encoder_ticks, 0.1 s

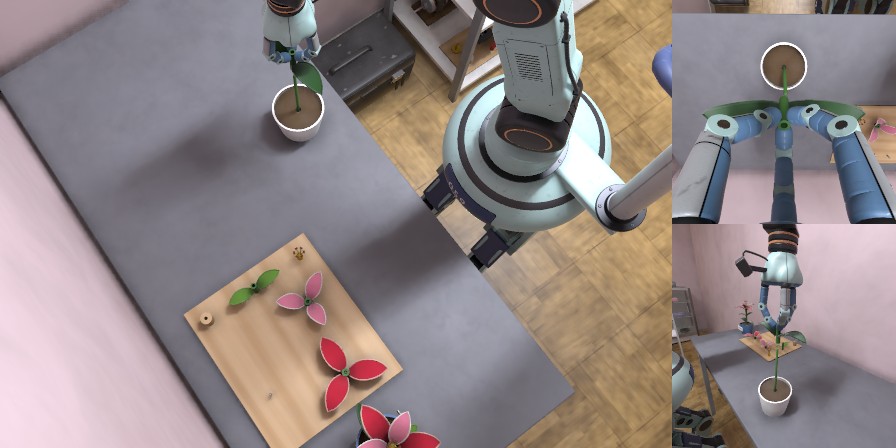R joints 58 7 108 7 61 -120, 228 -349 1094, 0 -1 -100, 52 85 0, 8, tips 0 -11 146, 10 6 146, -11 6 145. Torso joints 277. Base. Camera 550 203 2160, -17 -23 -96, -79 61 0
2705,2126,3280,2133,2737,687,8,0,-11,146,10,6,146,-11,6,145,277,0,0,2048

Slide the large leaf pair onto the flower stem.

2701,2132,3294,2134,2717,694,0,0,-7,144,5,1,143,-6,3,143,277,0,0,2048
